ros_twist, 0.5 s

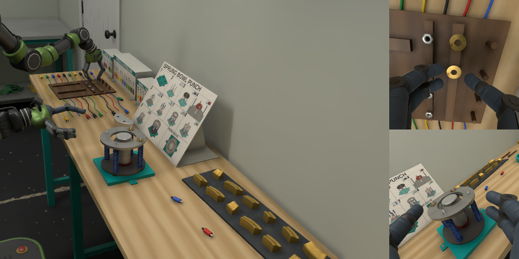R 343 -223 187, 85 -53 -7, -52 -79 -32, 86, tips 0 -52 146, 12 51 146, -12 51 147. L 626 558 47, -1 0 -100, 100 5 -1, 28, tips 0 23 145, 12 -22 146, -12 -21 146. Base. Camera 64 -1441 783, 46 77 -44, 87 -48 9

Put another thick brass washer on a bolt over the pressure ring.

right_twist: {linear: {x: 0.000, y: 0.000, z: 0.000}, angular: {x: 0.00, y: 0.00, z: 0.00}}
right_gripper: {position: 0.086}
right_thumb: {thumb_x: 0.000, thumb_y: 0.000, thumb_z: 0.000}
right_index: {index_x: 0.000, index_y: 0.000, index_z: 0.000}
right_middle: {middle_x: 0.000, middle_y: 0.000, middle_z: 0.000}
left_twist: {linear: {x: 0.002, y: -0.002, z: -0.021}, angular: {x: 0.00, y: 0.00, z: 0.00}}
left_gripper: {position: 0.028}
left_thumb: {thumb_x: 0.000, thumb_y: 0.000, thumb_z: 0.000}
left_index: {index_x: 0.000, index_y: 0.000, index_z: 0.000}
left_middle: {middle_x: 0.000, middle_y: 0.000, middle_z: 0.000}
cmd_vel: {linear: {x: 0.000, y: 0.000}, angular: {z: 0.000}}
